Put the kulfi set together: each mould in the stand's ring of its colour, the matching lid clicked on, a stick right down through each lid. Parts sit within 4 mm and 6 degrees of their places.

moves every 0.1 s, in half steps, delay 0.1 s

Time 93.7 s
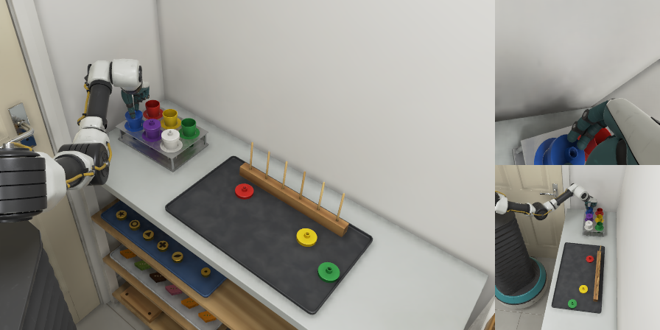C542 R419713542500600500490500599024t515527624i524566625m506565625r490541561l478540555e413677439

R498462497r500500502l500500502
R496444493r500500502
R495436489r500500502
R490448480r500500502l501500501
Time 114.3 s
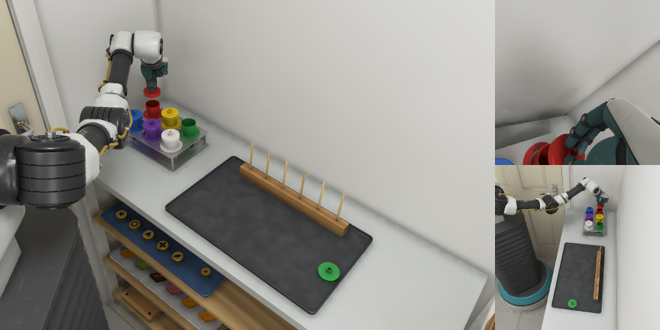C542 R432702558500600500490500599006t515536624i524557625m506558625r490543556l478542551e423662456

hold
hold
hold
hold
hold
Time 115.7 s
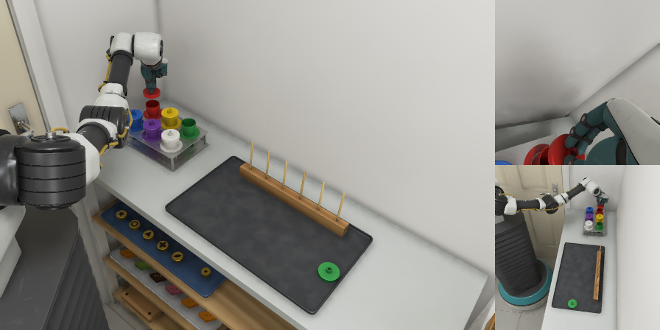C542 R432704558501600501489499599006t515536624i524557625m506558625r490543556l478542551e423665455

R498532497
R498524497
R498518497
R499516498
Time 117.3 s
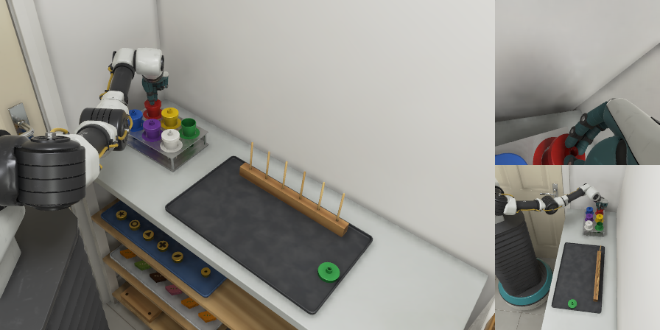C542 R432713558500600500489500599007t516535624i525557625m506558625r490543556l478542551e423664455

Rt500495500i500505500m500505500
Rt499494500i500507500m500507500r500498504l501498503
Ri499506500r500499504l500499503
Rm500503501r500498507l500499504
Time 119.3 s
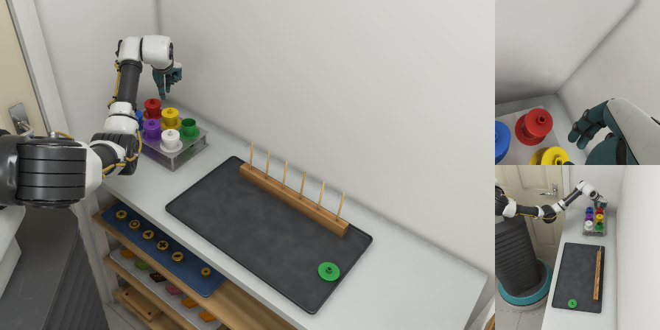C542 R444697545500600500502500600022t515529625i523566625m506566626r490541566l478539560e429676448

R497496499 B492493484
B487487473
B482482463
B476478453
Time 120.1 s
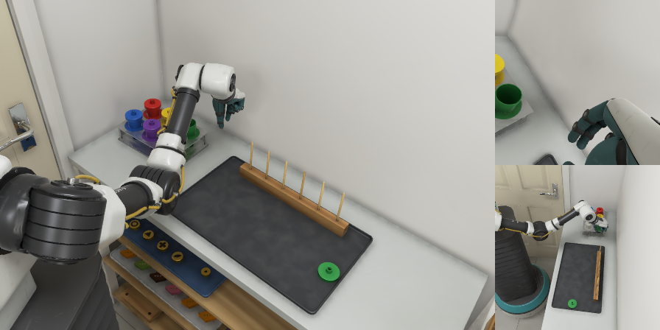C542 R500697503500600500528500596022t515529625i523566625m506566626r490541566l478539560e460676413

B464469429
B465469431
B466470434
B468472438
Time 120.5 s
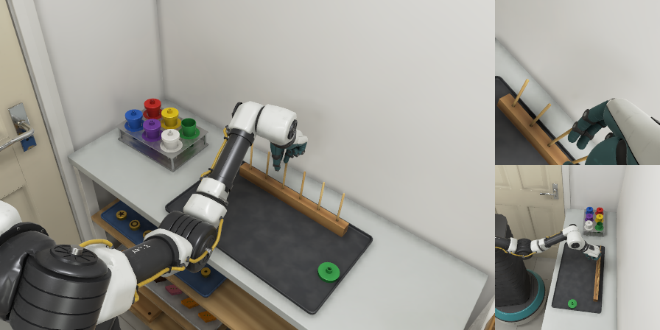C542 R536697458500600500547500588022t515529625i523566625m506566626r490541566l478539560e478676379

B472475444
B476479452
B481483461
B486487472
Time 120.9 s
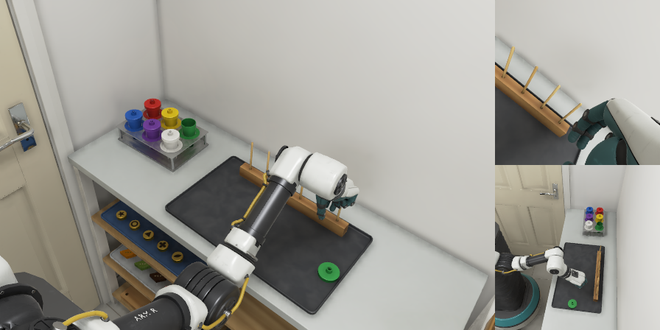C542 R555697422500600500560500580022t515529625i523566625m506566626r490541566l478539560e486676353

B491491482
hold
hold
hold
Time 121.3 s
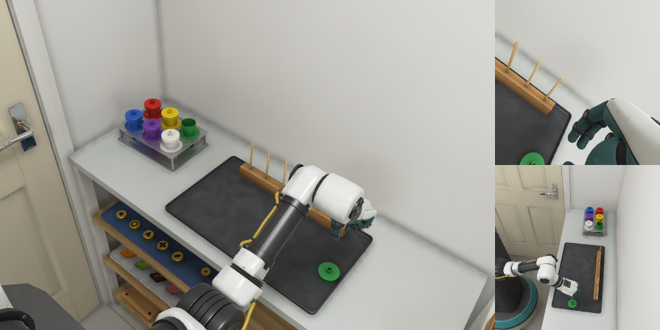C542 R558697415500600500563500578022t515529625i523566625m506566626r490541566l478539560e487676347

hold
hold
hold
hold
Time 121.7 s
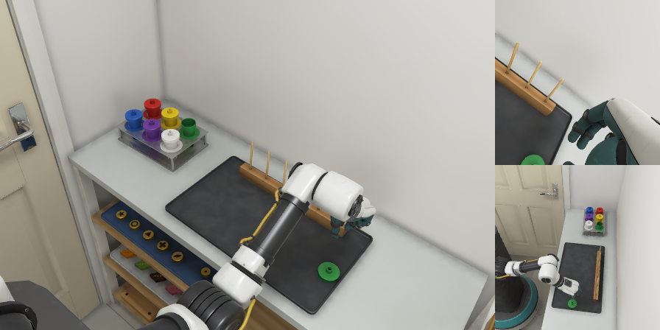C542 R559697415500600500563500578022t515529625i523566625m506566626r490541566l478539560e488676347

hold
hold
hold
R498512501
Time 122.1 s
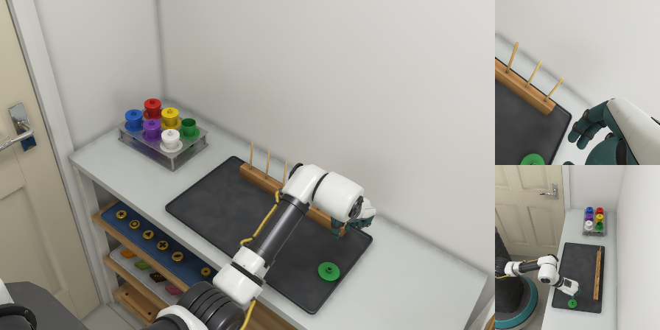C542 R559697415500600500563500578022t515529625i523566625m506566626r490541566l478539560e487676347

R499532503
R498558501
R498574501
R497582499
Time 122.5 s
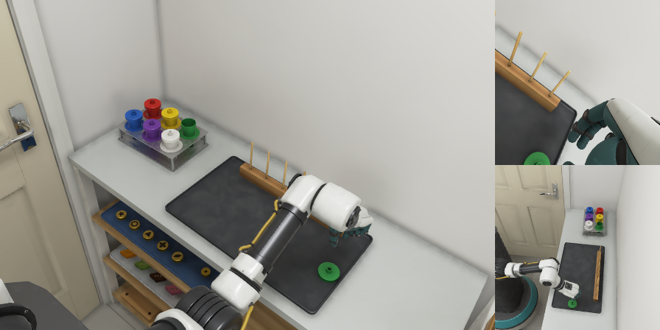C542 R559709415500600500563501578022t515529625i523566625m506566626r490541566l478539560e486679346

R497578499
R497564499
R497544499
R497522499
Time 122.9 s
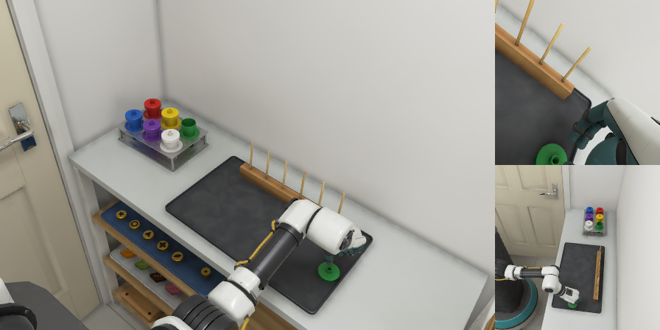C542 R559724415500600500563500578022t515529625i523566625m506566626r490541566l478539560e485681344

hold
hold
hold
R497516499
R497536499t500501500i500498501m500498500
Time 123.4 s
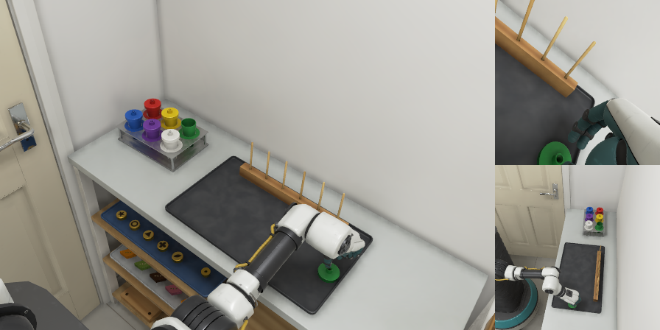C542 R559725415500600500563500578022t515529625i523566625m506566626r490541566l478539560e485681344

R494540499t500506499i500499500m500497499r500500499
R497530499t500506500i500497501m500495500r500499500
R497516499t500505500i500495500m500495500
Rt500504500m500496500
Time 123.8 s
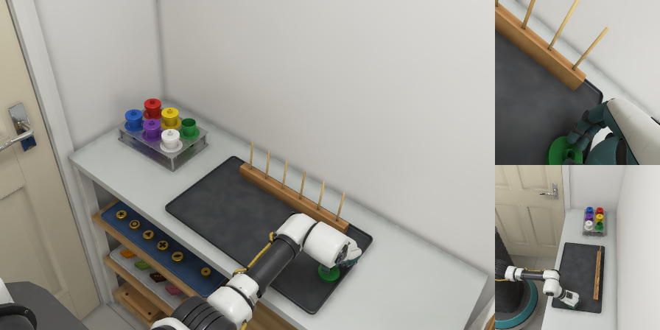C542 R559734415500600500563500578015t515533624i523564626m506562625r490540566l478539560e485681344

R497498499t500505500i500493500m500495500
Rt500500499i500494500m500499500r500501500
Rt500502499i500498499
Rt500508497i499498498m500497498r500501499l500500499
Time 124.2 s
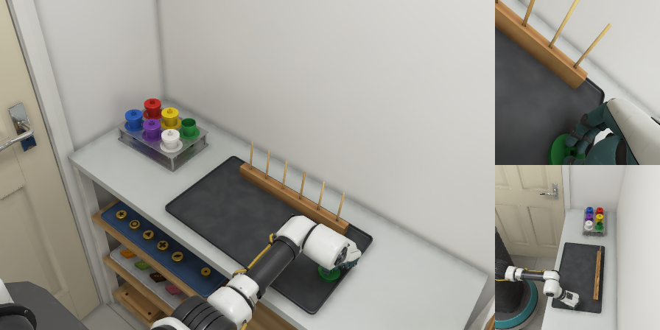C542 R559734415500600500563500578010t515534625i524558626m506559626r490540566l478539560e485681344

R497494499t501513496i499498498m500496498r500500497l501500497
R497476499i499496499
R497452499t501509497m500495498r500500497
R497426499i499494498r500500497l501500498
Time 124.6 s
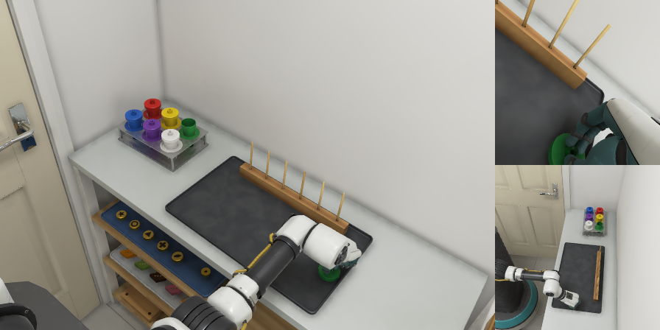C542 R559731415500600500563500578007t516537624i524559626m506559625r490540564l479539557e484682344

R498408501l501500498
R501398502t500509498r500500497l500500498
R503396505t500510497r500500497l500500498
R506398510
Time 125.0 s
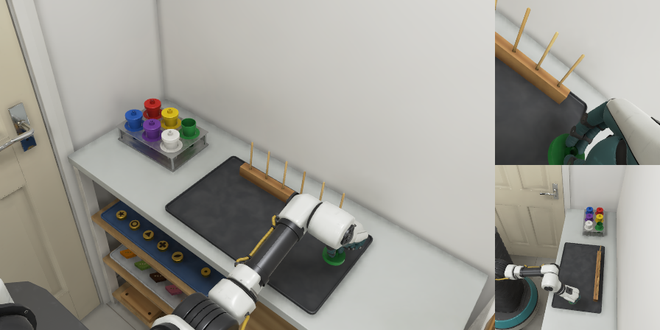C542 R560712416500600500563500578007t516536624i524558625m507558625r490540561l479539555e487678346

R511406514500498500500r500501497l500501498
R515430516
R519454519
R510476512r499501499l500501499
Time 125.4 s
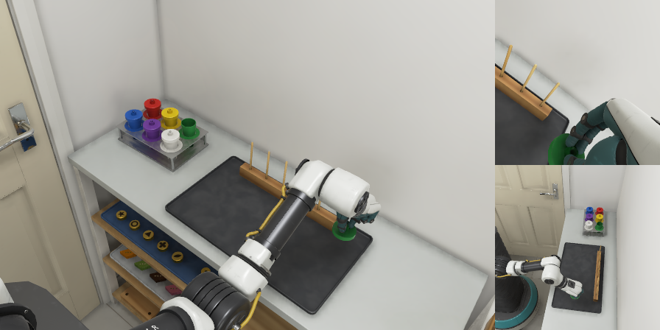C542 R563695419500600500562500578007t516537624i524559625m507559625r490541558l479540552e491668351

hold
hold
Rr500501499l500501499
B500501501
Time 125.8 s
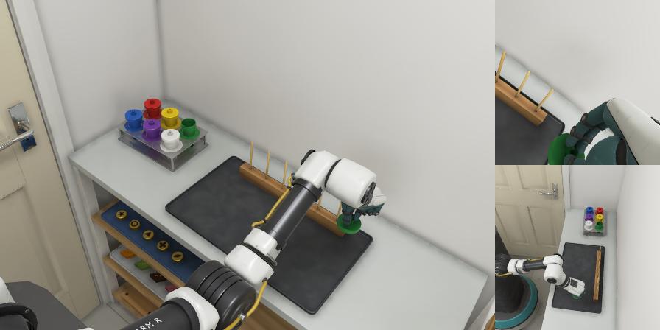C542 R564693420500600500562500578007t516537624i524559625m507559625r490542557l478541552e492667351

B503505508
B509513520
B514523534
B519533547
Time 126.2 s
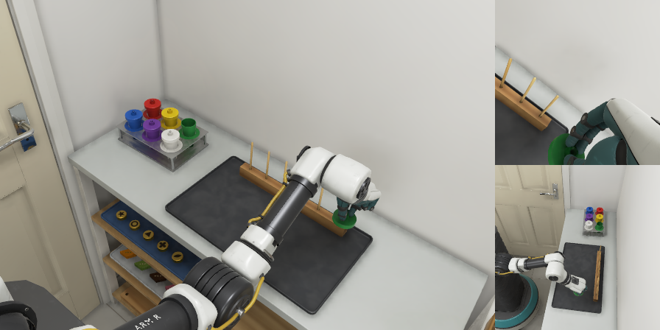C542 R559693429500600501559500581007t516537624i524559625m507559625r490542556l478542551e487667362

B523541558
B526546566
B527548570
B528550572
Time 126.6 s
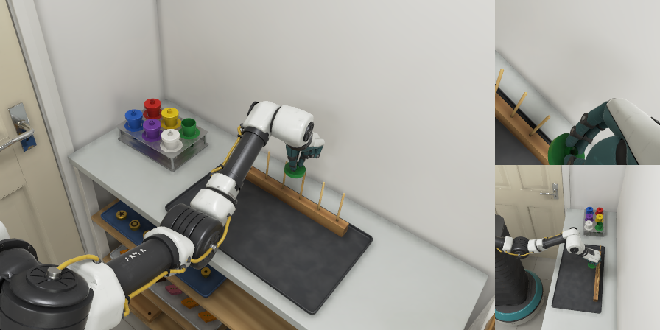C542 R532693470500600500545500589007t516537624i524559625m507559625r490542556l478542551e474667388

B527549571
B525545566
Rt499509497r500501500 B522540558
B519533548
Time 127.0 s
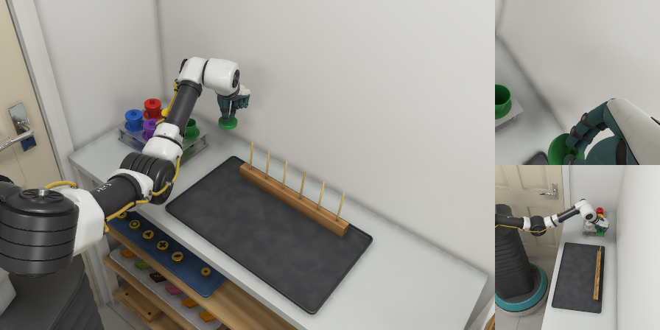C542 R482693520500600500523500597007t516537624i524559625m507559625r490542556l478542551e443667429

B514524536
B509515522
Rt500510497m499494497 B503506509
hold
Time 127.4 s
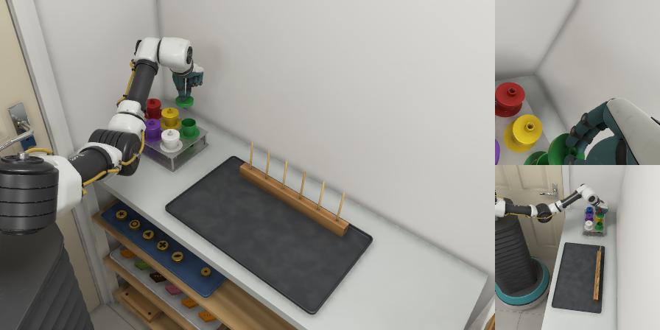C542 R458693536501600500514500599007t515536624i524558625m507559625r490543556l478542551e431667439

hold
hold
Rt500511496
hold
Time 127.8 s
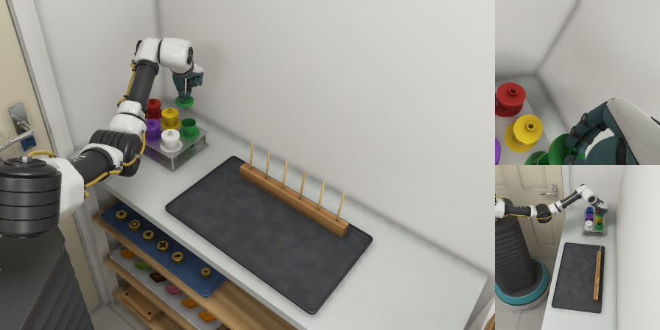C542 R460693535500600500514500599007t515537624i524558625m506558625r490543556l478542551e432667439

hold
hold
Rt500511496i499494498m500493497
Rt500512496
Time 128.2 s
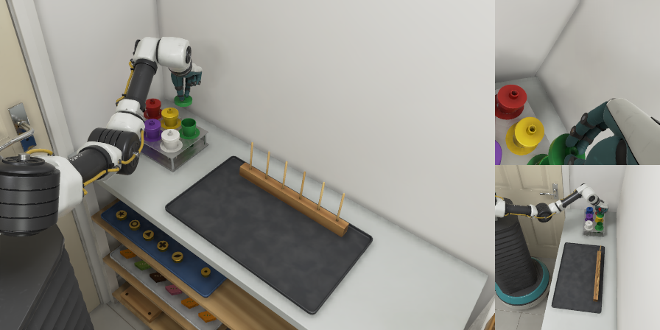C542 R459693536500600500514500599007t515537624i524558625m506558625r490543556l478542551e432667439

R501498497
R508504495
R515512490500502500500
R514528491
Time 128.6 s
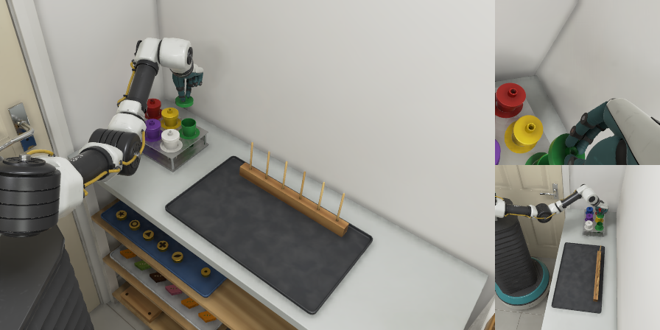C542 R461694535500600500514500599006t515537624i524558625m506558625r490543556l478542551e433668439

R506536494500502500500
R500530496
R496514498
R496504498
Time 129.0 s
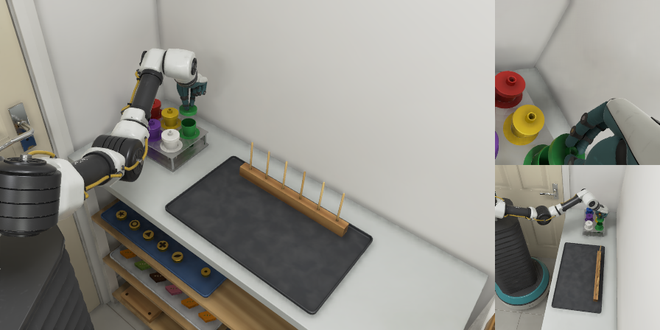C542 R463701534500600500515500599006t515537624i524558625m506558625r490543556l478542551e433670437

hold
hold
R498516497503500498500
R497536495506500494500
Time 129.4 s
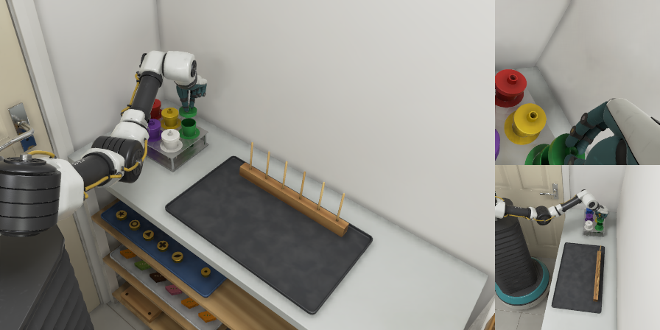C542 R462702534500600500515500599006t515537624i524558625m506558625r490543556l478542551e433671436

R495540496
R496528498
R499520498
R498518497
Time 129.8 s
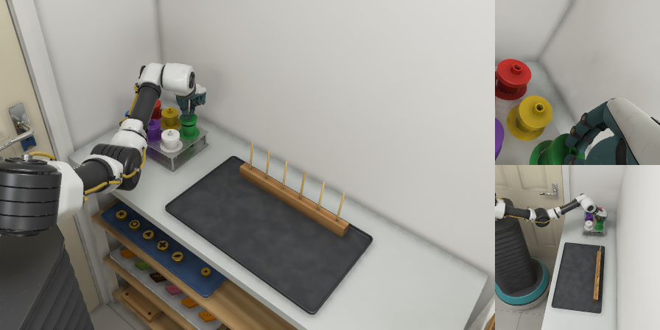C542 R462711534502600502515497599006t515537624i524558625m506558625r490543556l478542551e432674435

R498516497
R499518498498500501500
R499522498497500502500
R498530497495500503500
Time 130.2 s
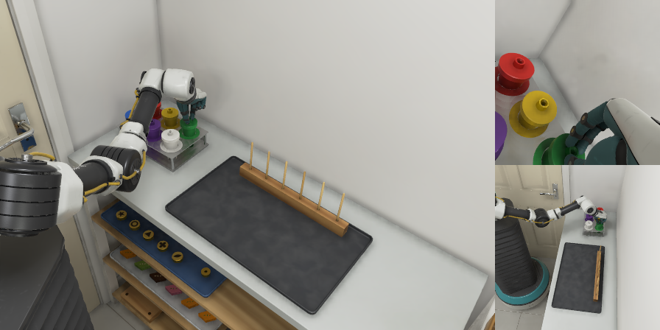C542 R462713534502600502515497599006t515537624i524558625m506558625r490543556l478542551e432673435

R498532497
Rt501513496m500494498
hold
hold
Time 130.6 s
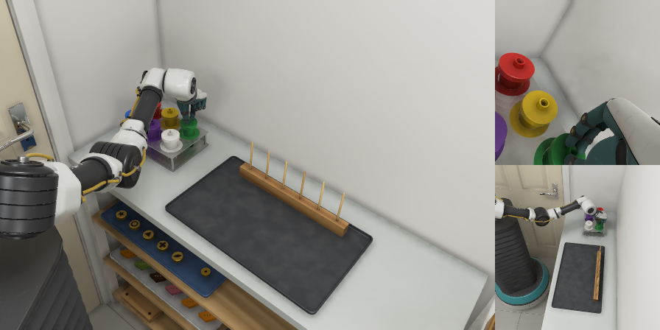C542 R462714534501600502515498599006t516537624i524558625m506558625r490543556l478542551e433672436

R497514499
R498498501t501510497i499495499m500495498
R497496502t500503499i500498499m500498499
R497494499t500499500i500501500m500501500
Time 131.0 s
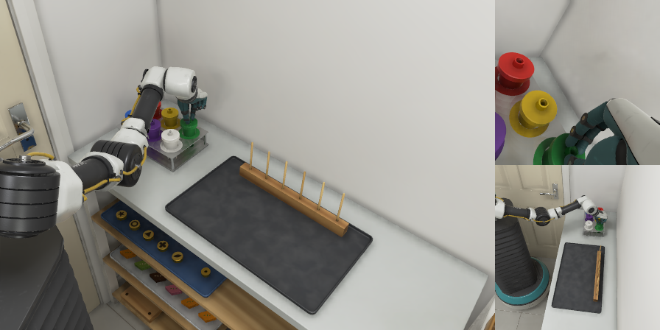C542 R463713535500600500515500599007t516536624i524558625m506558625r490543556l478542551e433672436

Rt500498500i500504500m500504500
R496496498t500496499i500506500m500506500
Rt500494500i500506500m500507500r500498503l501498502
Rt500494500m500504500r500499503l500499503
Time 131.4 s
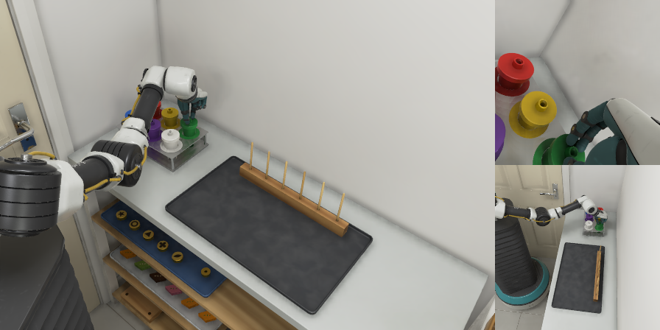C542 R462713535501600500515500599017t515532624i524563625m506564625r490543557l478542551e433672436

Rr500498507l501498506
R498492497t500499500l500499504
R498476497r500500504
R499458498r500500502l500500502
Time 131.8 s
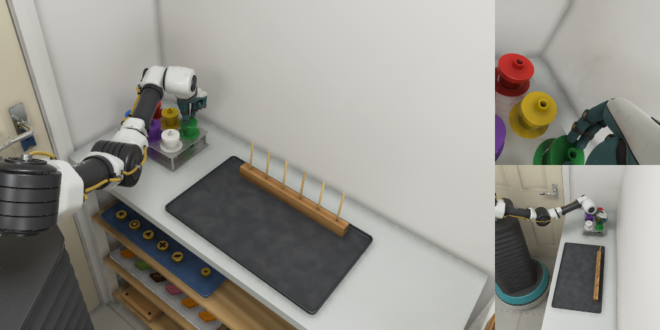C542 R462712535500600500515500599022t515528624i524565625m506565625r490541563l478540557e433672436

R497450499r500500502
R496454498
R496470498l500500501
Rr500499501
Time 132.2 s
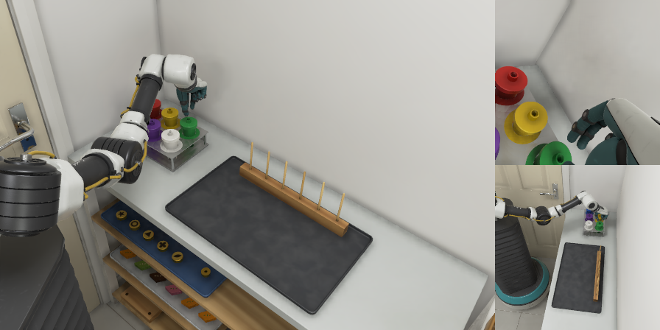C542 R462703535501600500515500599022t515529624i524565625m506565625r490541565l478540558e433670437

R499494498l501500501
hold
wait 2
Rt499499501i499502501m500499500
Rt499490502i498512502m499493496
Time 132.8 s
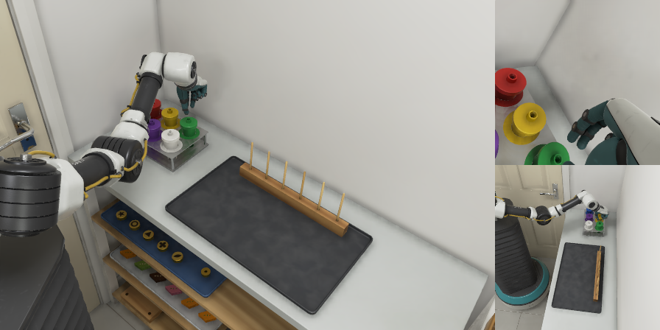C542 R463703535501600500515500599022t515528624i524566625m506565625r490540566l479540559e433670437

Rt499476502i496526502m499479476
Rt500467500i496534499m500478459
Rt501468497i494528496m501487461
Ri495516496m501499474
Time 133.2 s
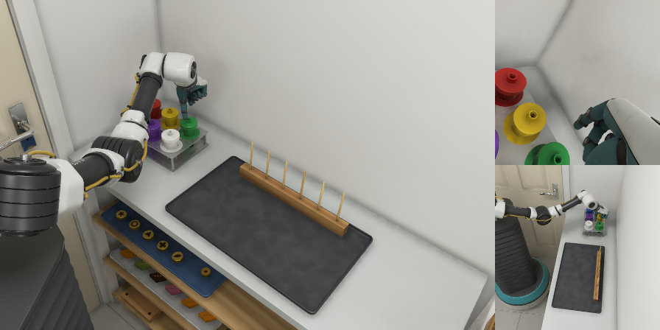C542 R463703535501600500515500599059t515497625i519600626m506542587r490540566l479540559e433670437

Ri496505498m500501488
Rt500497499
hold
R505490492500502500500t500511501i500488501m500500499
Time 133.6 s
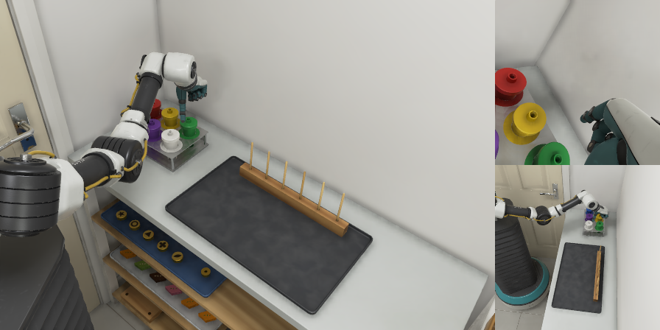C542 R463703535501600500515500599072t515488623i515605624m506543575r490540566l479540559e433670437

R518478484500504500500t500516501
R541472467500506500500t500515501i500487501
R563474450501510502500t500512500i500488500
R578482441501512502500t499514500i499487500
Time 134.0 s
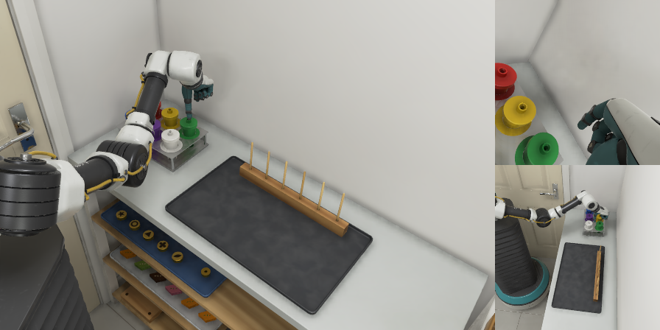C542 R471699528500600500520500598047t515504624i515589626m506543575r490540566l479540559e439674433

R584488438500514500500t500514500i500489500
R584492438499514498500t500512500i500488500
R582494439498514501500t500510500i500488500
R582496439498514501500t500508500i500488500
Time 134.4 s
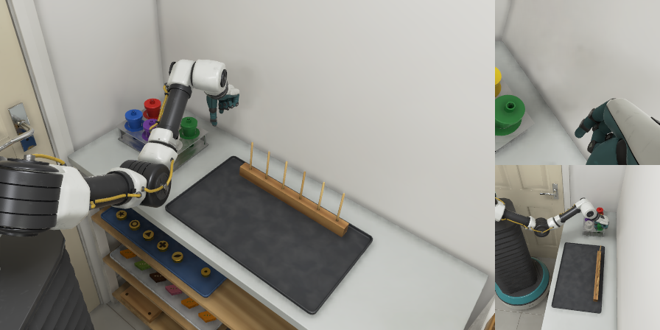C542 R490698515500600500530500595024t515519624i515574626m506543574r490540566l479540559e452678424

R584498438500514500500t500509500i500489500
R577500442500512500500t500509500i500494500
R567502448500510500500t500503500i500495500
R549504462t500504500
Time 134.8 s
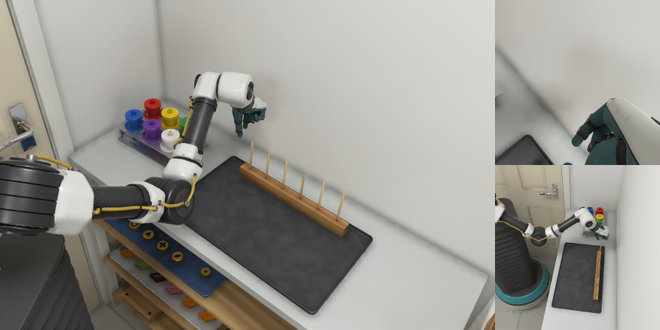C542 R508699502499600500539500592010t515529625i515564626m506543574r490540566l479540559e464679414

R528506477499504498500t500503499i500494499m500500499
R511504488t500502500i500499500m500501500
Rm500501500
R499498498m500500501
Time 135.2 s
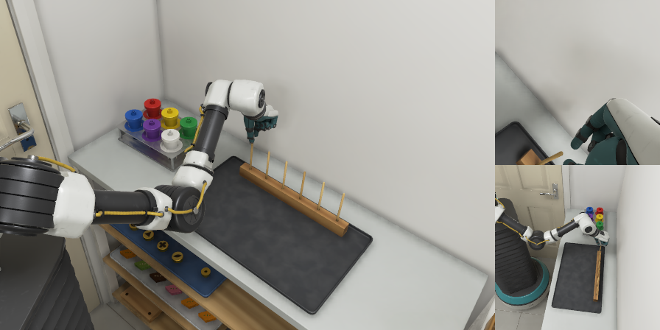C542 R512700499500600500541500591006t515531624i516561625m506544574r490540566l479540559e467679411

hold
hold
R493512500
R488530503t500502499i500498499
